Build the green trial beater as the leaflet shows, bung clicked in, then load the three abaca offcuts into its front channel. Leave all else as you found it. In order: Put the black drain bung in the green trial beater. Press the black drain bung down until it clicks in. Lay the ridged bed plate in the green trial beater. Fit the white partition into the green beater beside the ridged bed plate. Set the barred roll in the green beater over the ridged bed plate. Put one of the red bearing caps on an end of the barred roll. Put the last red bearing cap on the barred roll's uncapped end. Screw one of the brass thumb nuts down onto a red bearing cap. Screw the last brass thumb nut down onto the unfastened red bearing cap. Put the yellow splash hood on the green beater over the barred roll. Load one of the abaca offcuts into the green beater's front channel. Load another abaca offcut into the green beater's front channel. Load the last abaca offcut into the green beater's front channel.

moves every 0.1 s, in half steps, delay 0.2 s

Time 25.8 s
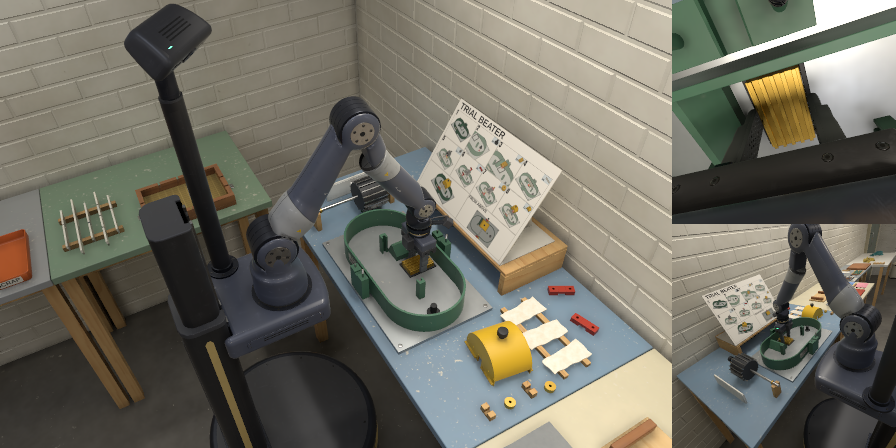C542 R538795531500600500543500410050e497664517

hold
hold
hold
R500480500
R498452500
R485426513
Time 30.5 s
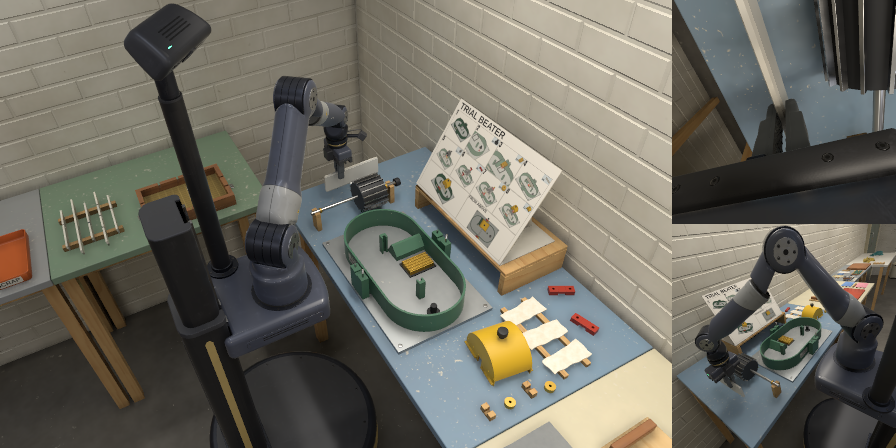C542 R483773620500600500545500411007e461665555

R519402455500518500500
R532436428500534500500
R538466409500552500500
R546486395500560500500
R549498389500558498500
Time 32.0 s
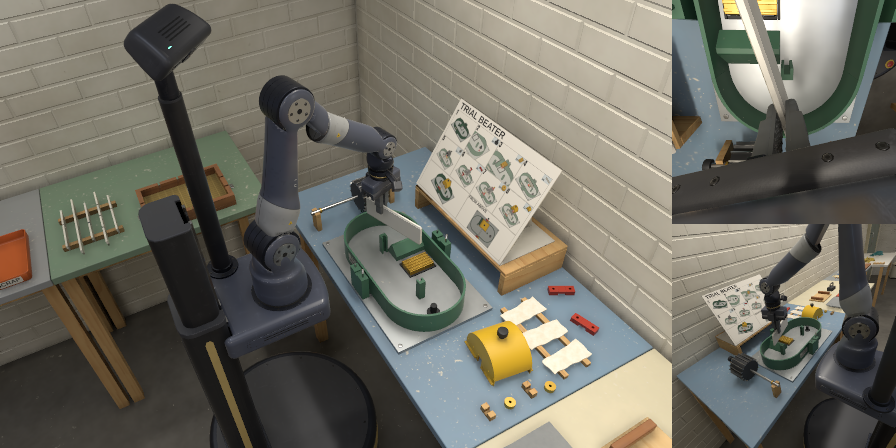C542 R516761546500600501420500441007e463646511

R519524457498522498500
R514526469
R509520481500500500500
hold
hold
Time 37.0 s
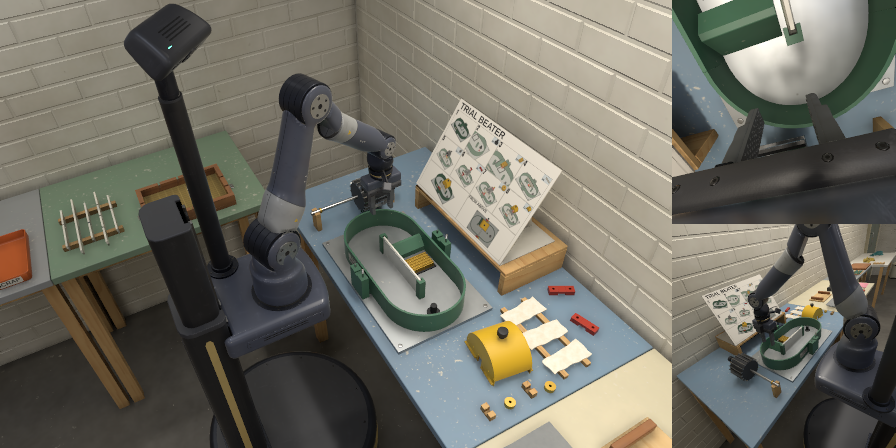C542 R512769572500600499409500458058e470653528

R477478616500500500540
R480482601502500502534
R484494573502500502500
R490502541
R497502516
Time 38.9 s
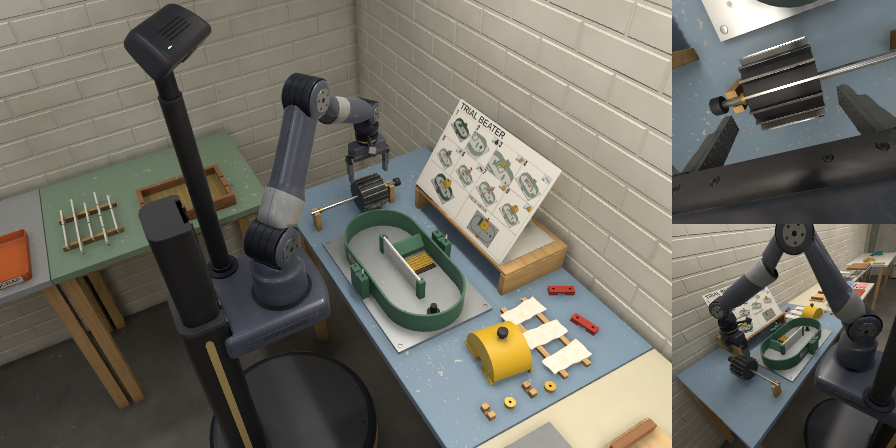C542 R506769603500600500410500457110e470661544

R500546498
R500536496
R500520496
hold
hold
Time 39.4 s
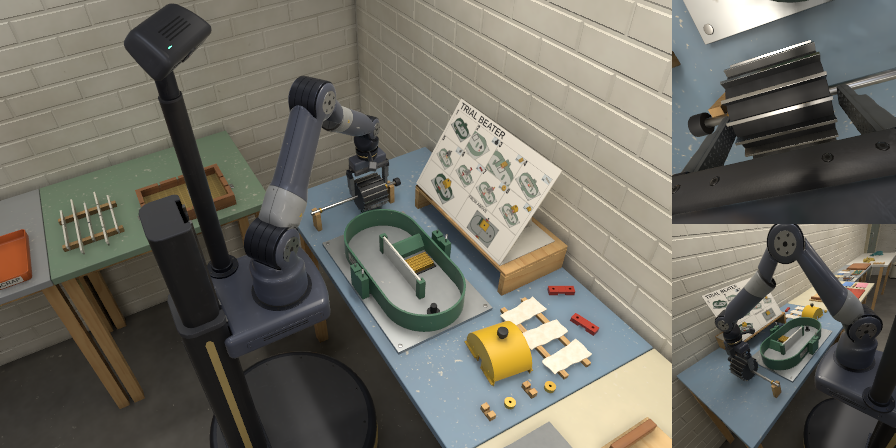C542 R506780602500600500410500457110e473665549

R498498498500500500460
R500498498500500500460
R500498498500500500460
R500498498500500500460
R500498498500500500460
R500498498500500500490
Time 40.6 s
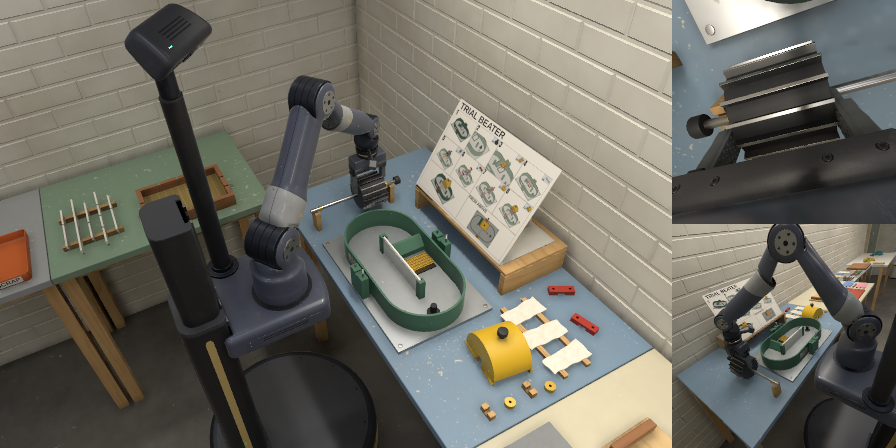C542 R506775602500600499410500457087e471662545

R533444422
R540462407
R542470401
R542478401
R542482401
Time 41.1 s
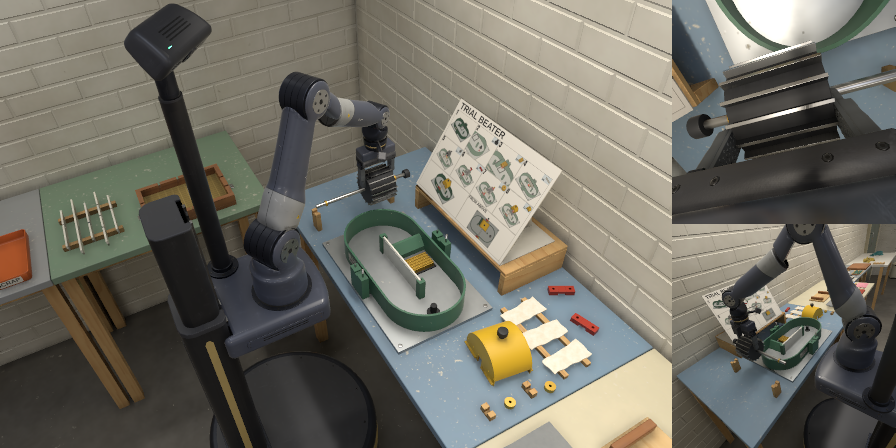C542 R514760584500600500410500457087e470653529

R542488401
R542492399
R542496401502500500500
R542500401
R542506403
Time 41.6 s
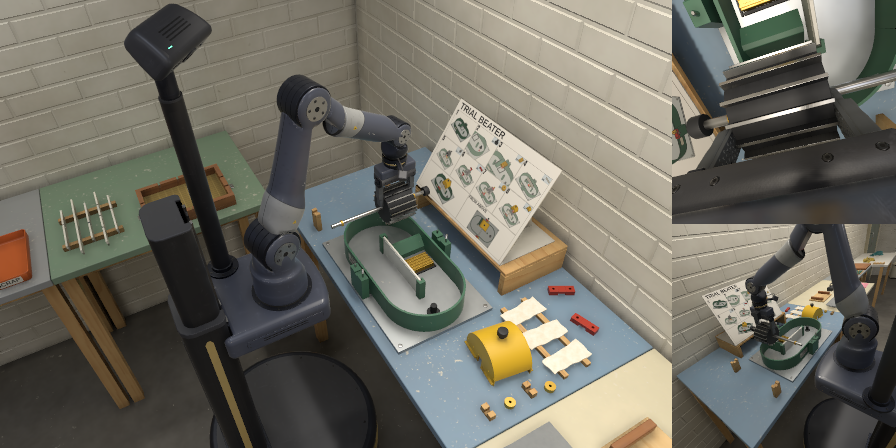C542 R526759557500600500410500457087e471649517

R540512407
R531520426
R523528444
R514536467
R505536486
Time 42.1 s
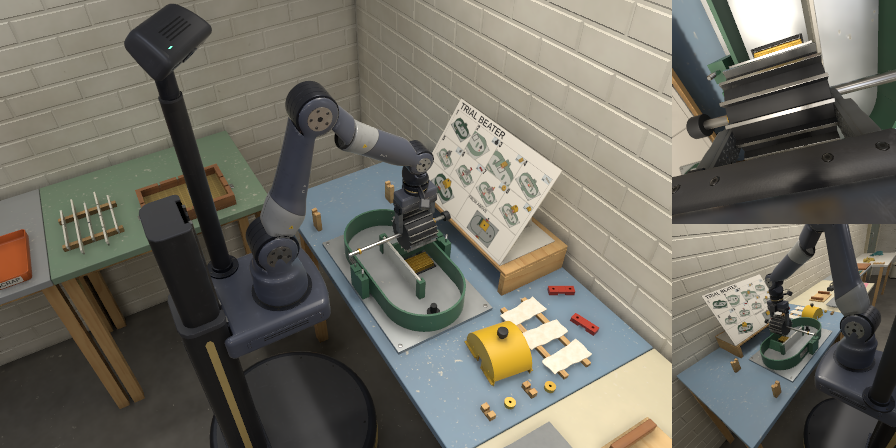C542 R537764533500600501410501457087e477651510

R500520496
hold
hold
hold
hold
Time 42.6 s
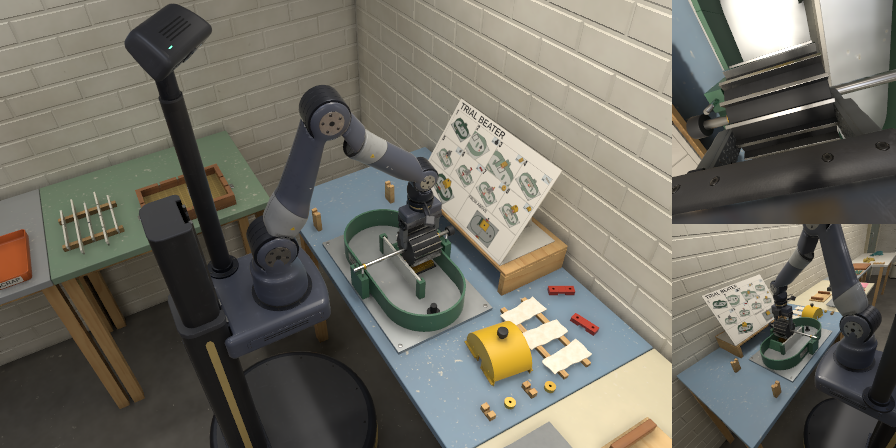C542 R538771530500600501410501457087e481653511

hold
R498494500
hold
R498492500
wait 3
R498496498
R498500498
R498502498
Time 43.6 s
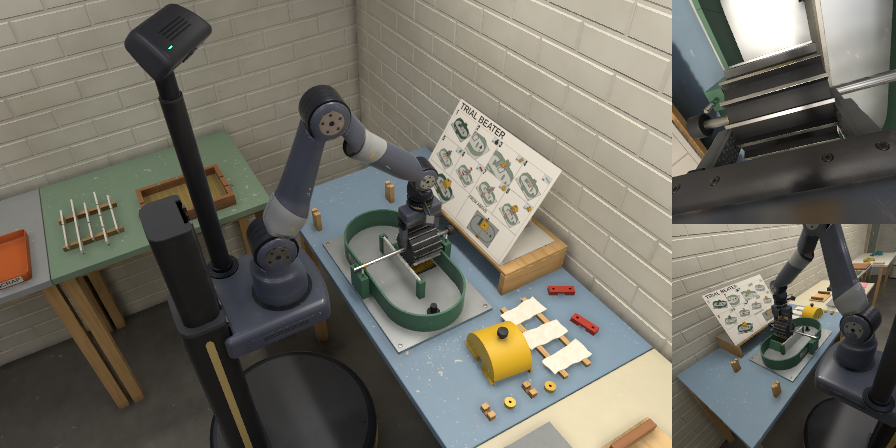C542 R538771531501600501410501457087e482653511

R498502498
R498502498
R498502498
R498502498
R498502498
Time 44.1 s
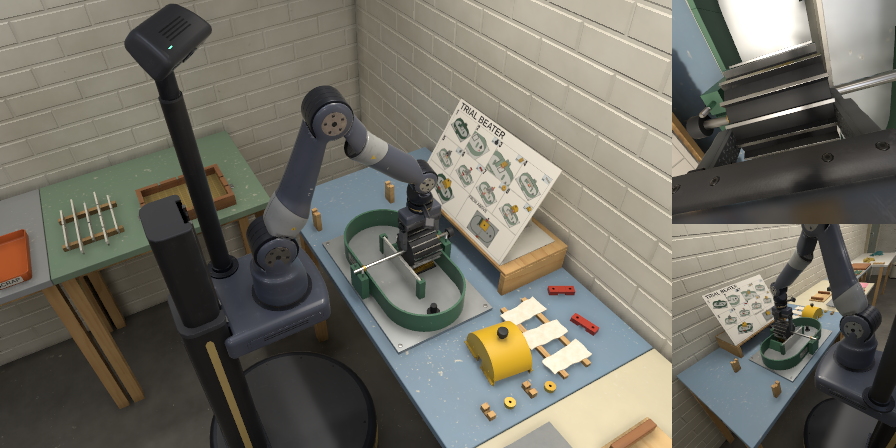C542 R538774531501600501410501457087e483654512

R498502500
R498500500500500500500
hold
hold
R500492500
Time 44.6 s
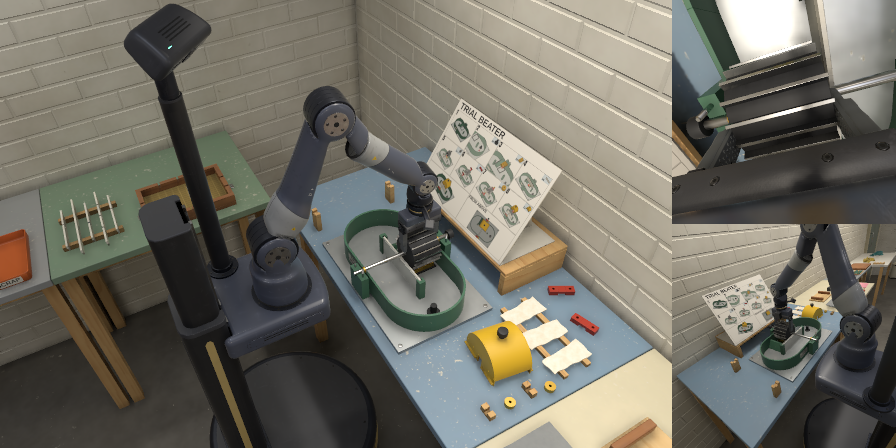C542 R538775531500600500410501457087e484654512

hold
hold
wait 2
R498500498500500500523
hold
hold
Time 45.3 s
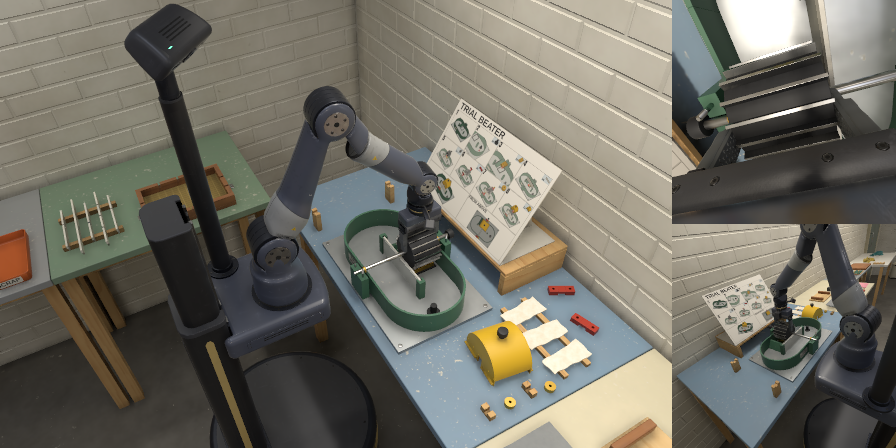C542 R538775531500600501410501457092e484654512

hold
hold
hold
R498490498
R498474498
R500454498
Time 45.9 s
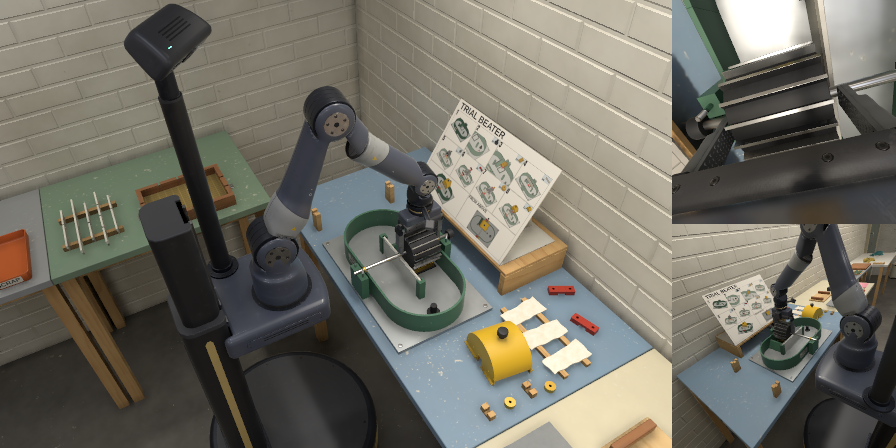C542 R538774531500600501410500457110e483654512

R500434498
R500426498
R498434500
R498456500
hold
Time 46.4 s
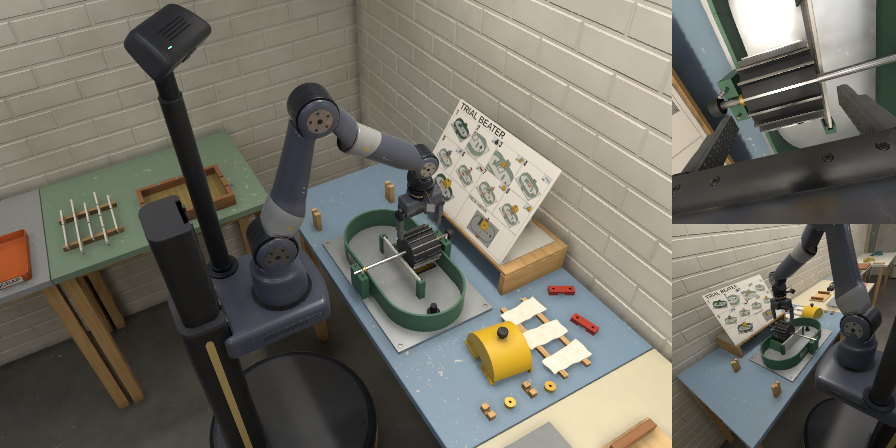C542 R538758531500600501410501457110e474649508

R500496498
hold
hold
B500497500
B500487500
B501474500
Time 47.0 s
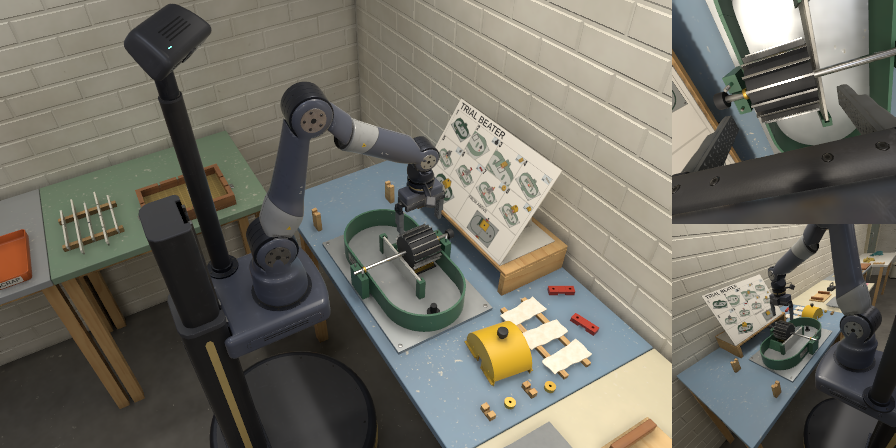C542 R538756530500600501410500457110e473648508

B501461500
B501451500
B501444501
B502440501
B502438501
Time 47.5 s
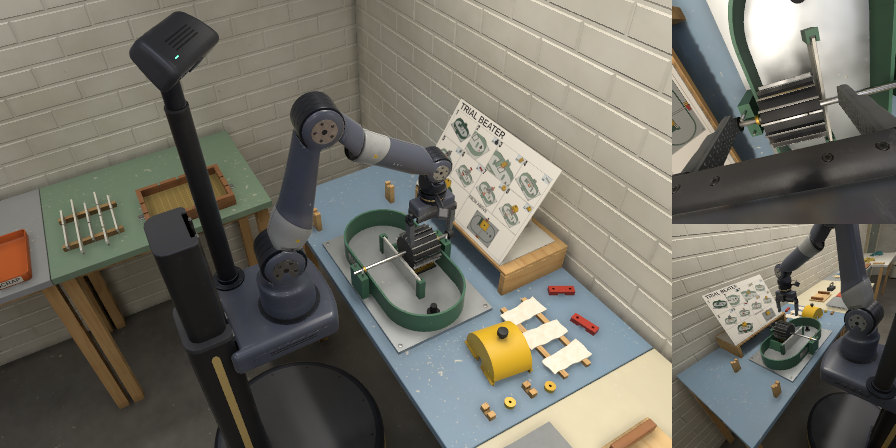C542 R546756513500600501410500457110e483649488

B501440500
B501446500
B501455500
B501466500
B500479500
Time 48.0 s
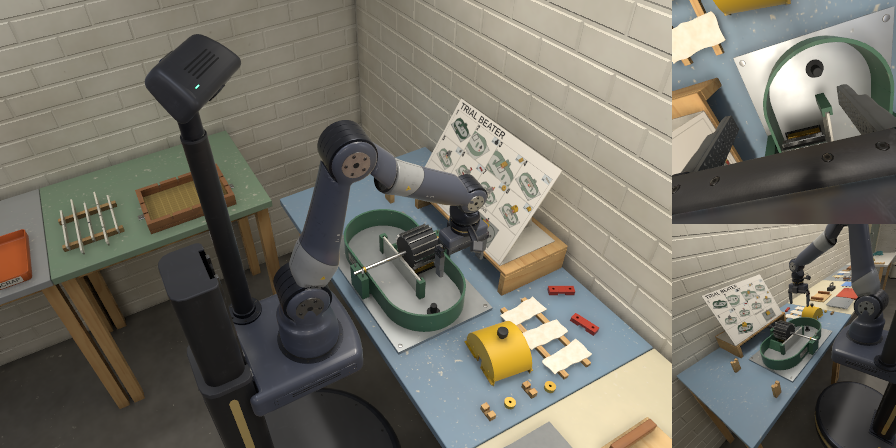C542 R561756485500600501410500456110e496649461

hold
hold
hold
hold
hold
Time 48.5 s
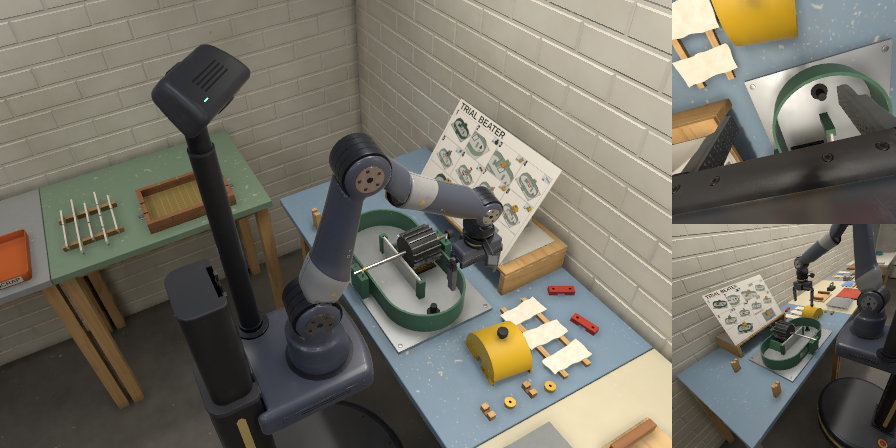C542 R564756479500600501410500456110e499649456

hold
hold
R512486503
R533478508500502500480
R567504518504514502500
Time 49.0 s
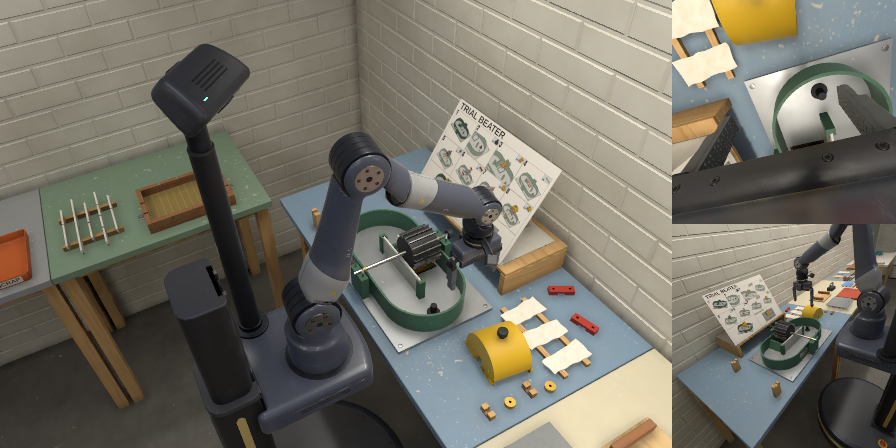C542 R565755479500600501410500456110e499649456

R598538528506526504500
R610558531508528503500
R614562533508528502500
R612560531506526500500
R614560531508526500500
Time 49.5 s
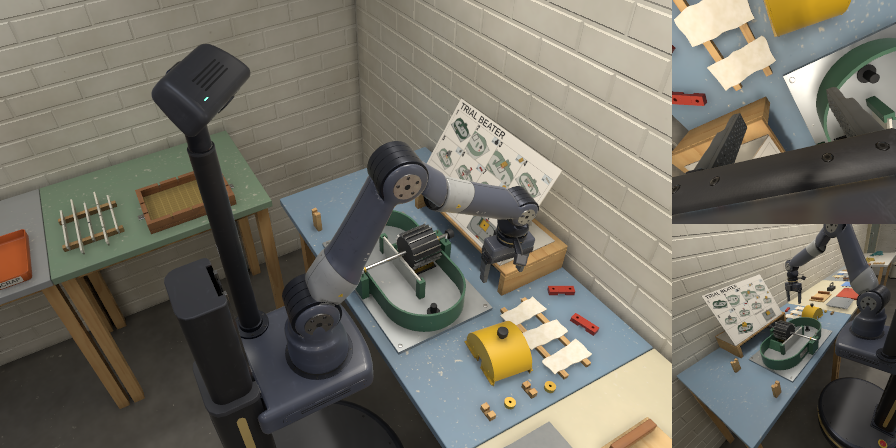C542 R590764487498600506403499476090e522662462

R614560533508526500500
R614560533508526500500
R610558531508528498500
R600556528508528498500
R573546521506518498500
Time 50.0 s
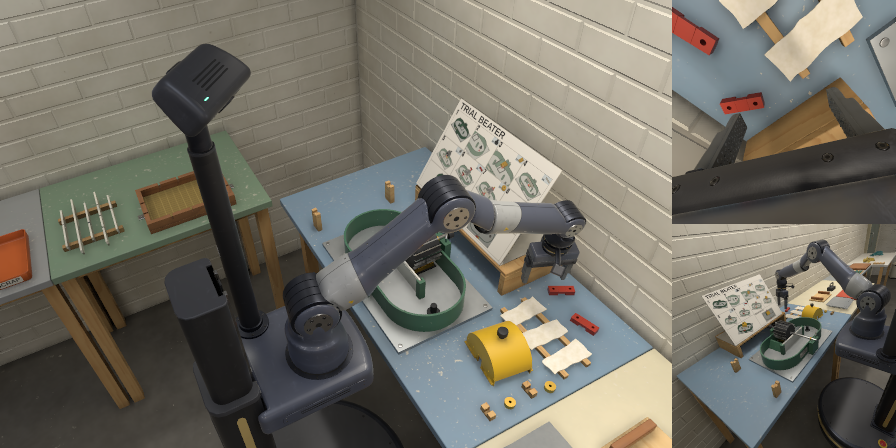C542 R621780496499599513400499500090e546691467

R547536515
R522518507
hold
hold
hold
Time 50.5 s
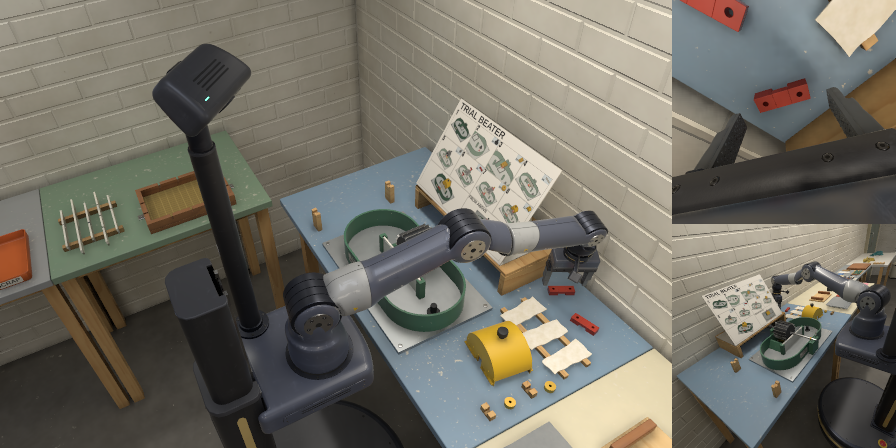C542 R633788499501599515400500508090e553710469

R500522504502500500500
R502544508504498498500
R500552508
R498540506502500500460
R498524504502500500460
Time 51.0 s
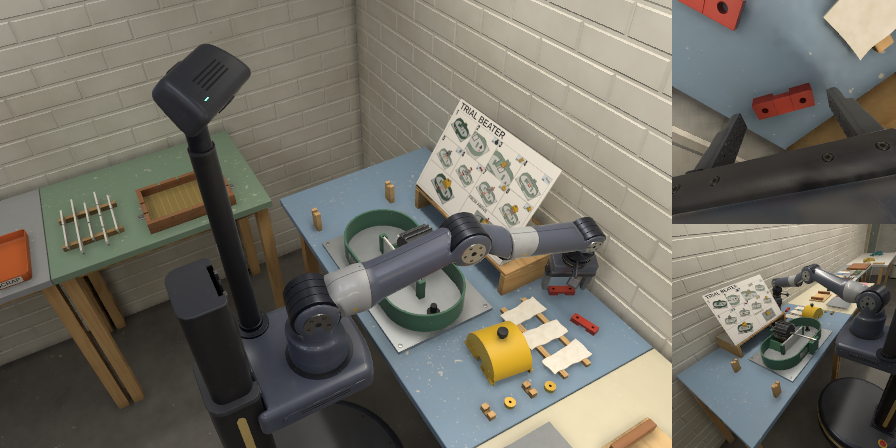C542 R633796501502599517400501507090e554714469

R500506500500500500460
R498498498500500500460
R498498498500500500460
R498498498500500500490
R498496500500500500490
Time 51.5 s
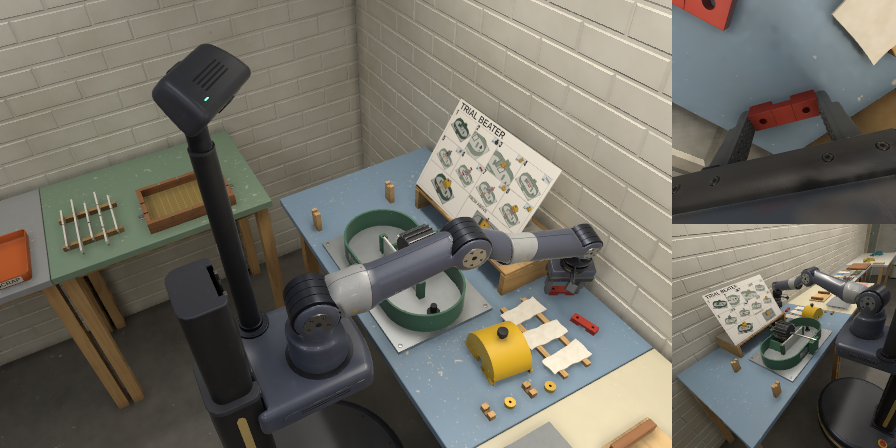C542 R633799501501598517400500507067e554717469

R498478500500500500490
R498454498
R496428498
R492408498
R474396496500496500500
R451394493500486500500
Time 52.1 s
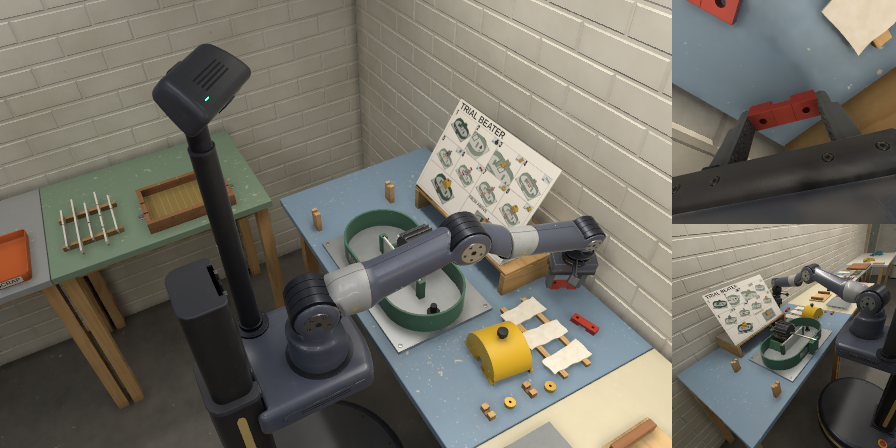C542 R633787501502598517400500507067e552708469

R427414490500460500500
R407436490498432500500
R389450493498422502500
R380456499498422502500
R377458514500420500500
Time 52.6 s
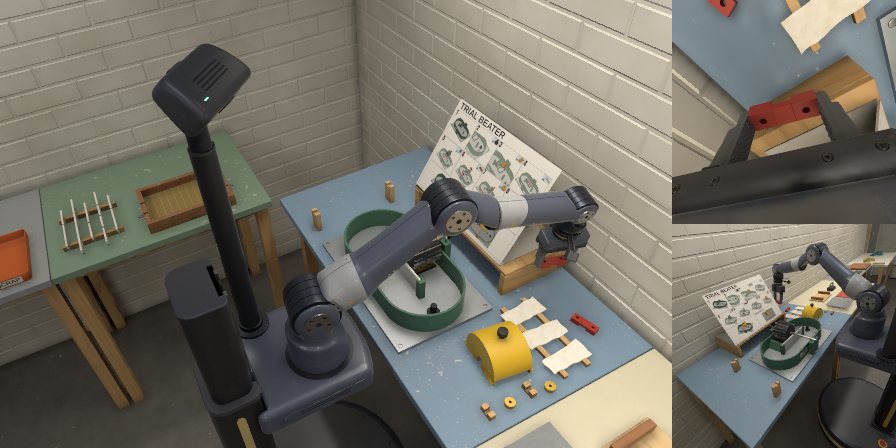C542 R615765499496599516404501471067e538679467

R379460528500418500500
R385462545498416502500
R395464559498416502500
R404466574500416500500
R413468584500418500500
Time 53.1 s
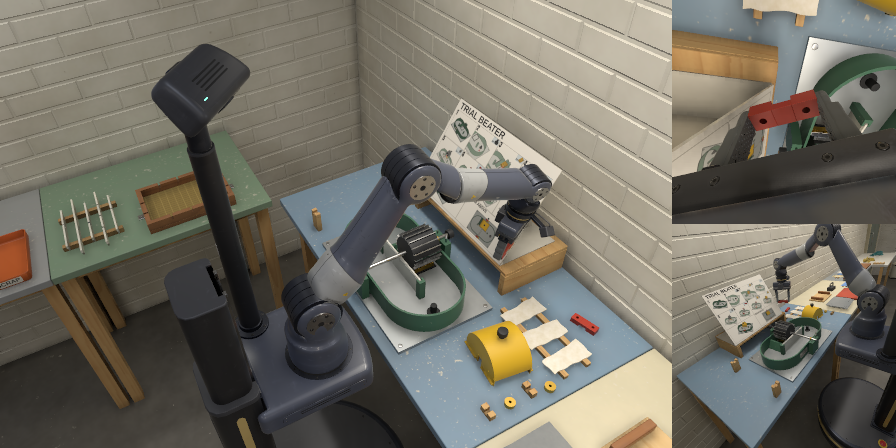C542 R583754506487599508451501413067e519662470

R421472591500420500500
R432480594500424502500
R443502586500432500500
R454528569500444500500
R469560548502466500500
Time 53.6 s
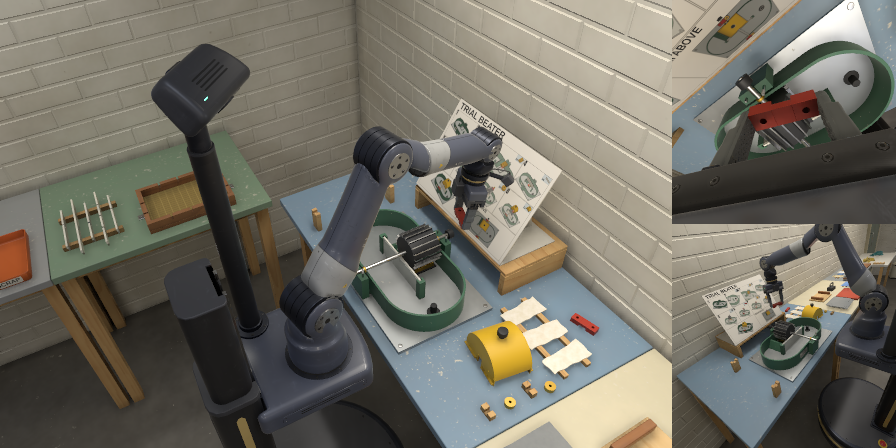C542 R562748530485599497523500403067e509661482

R482584527
R491576511
R496552502
R500526496
hold
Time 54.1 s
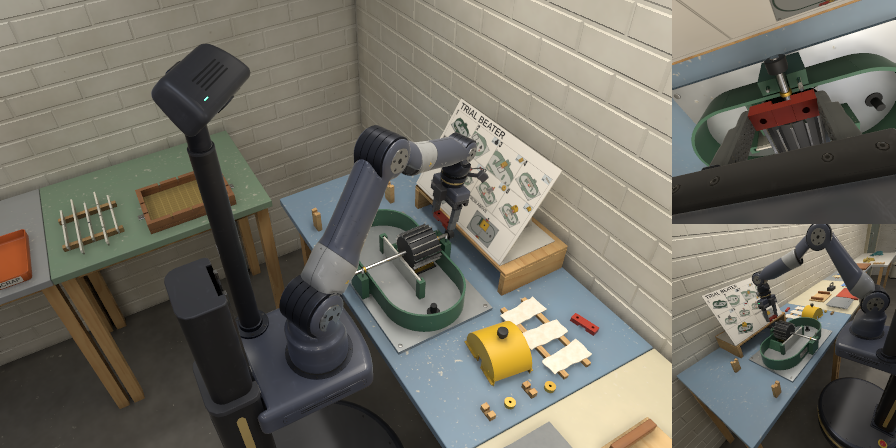C542 R555765540486599494543501410067e512667490

hold
hold
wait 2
R498502496498500502500
R496506494
R498510494
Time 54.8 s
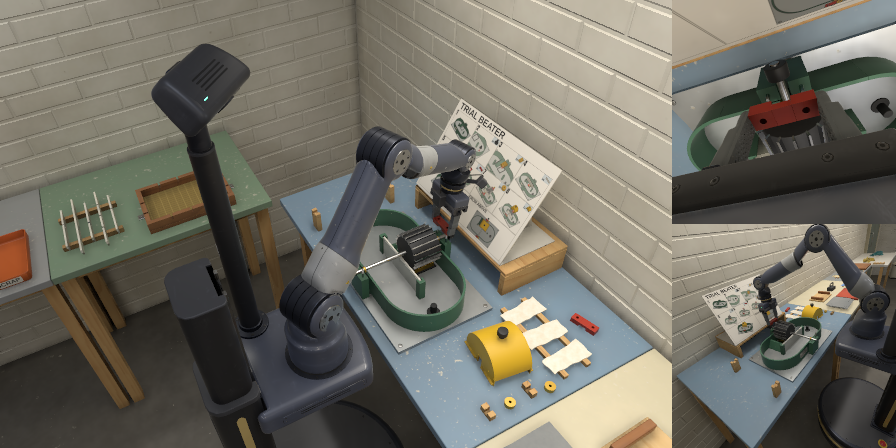C542 R556767540486599494543501410067e512668491

R498508496
R498508498
R498510498
R500510498
R500510498
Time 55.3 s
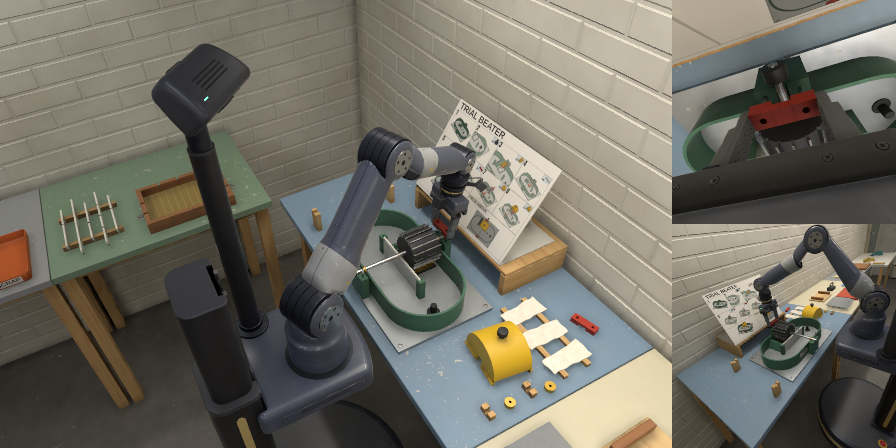C542 R555770539486599494543500410067e513669492

R500508496
R498508496
R498508498
R498510498
R500510498500500500500
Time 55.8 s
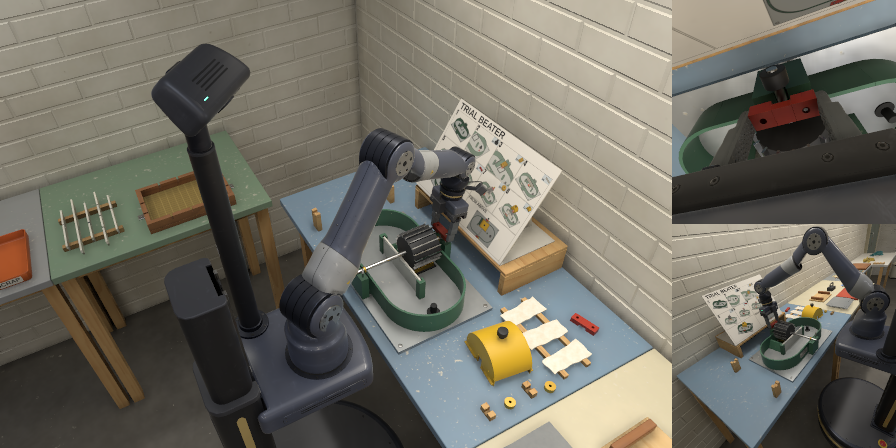C542 R555773539485599493543500410067e514670492

R500508498
R500508498
R500508498
R498506498
hold
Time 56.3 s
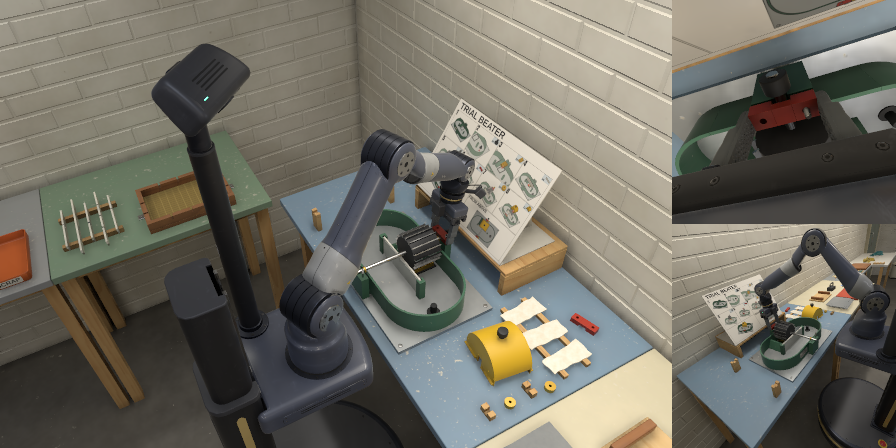C542 R555776539485599493543500410067e515672493

hold
R500498498500500500500
hold
hold
hold
R498498498500500500511
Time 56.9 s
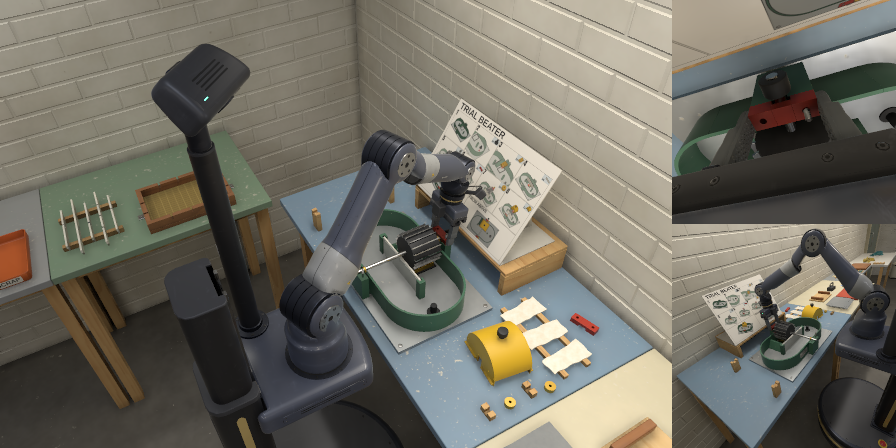C542 R555777539485599494543501410067e515672493

hold
hold
hold
R500494498
R504472500
R513452491
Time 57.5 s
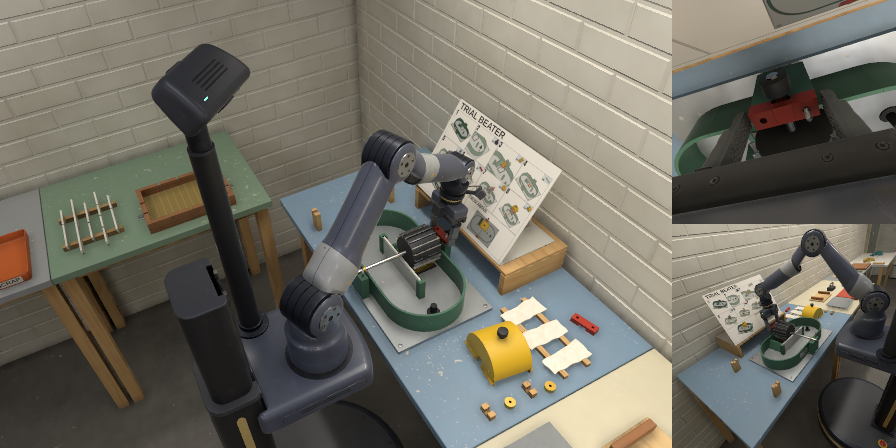C542 R555776539485599493543501410078e515671493

R533450458502496496500
R555458422502494494512
R570470401504492494500
R576482399503490492500
R578492401503490492500
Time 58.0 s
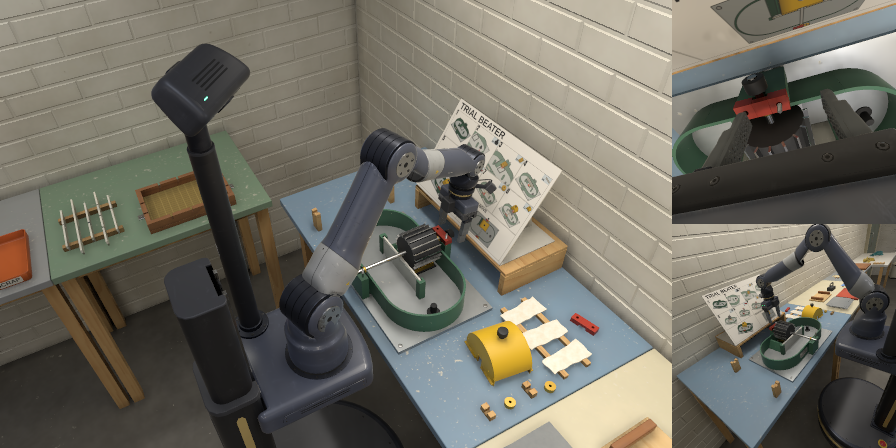C542 R565766528488599494546500411083e516666483

R582500405503492492500
R589508410503492492500
R591516412503490492500
R593522420503490492500
R595528424505490492500
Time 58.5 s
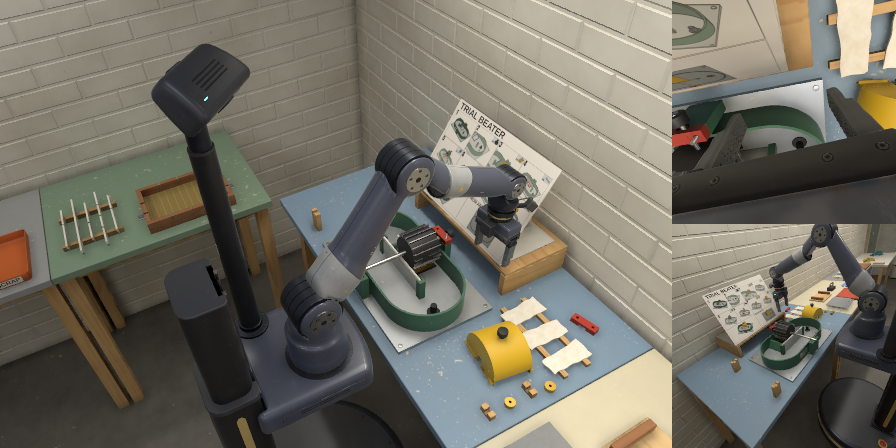C542 R588766503496600498553500415090e525667471

R598536428505490492500
R598542434503490492500
R598546440503492492500
R599548444505492492500
R591546448505490492500
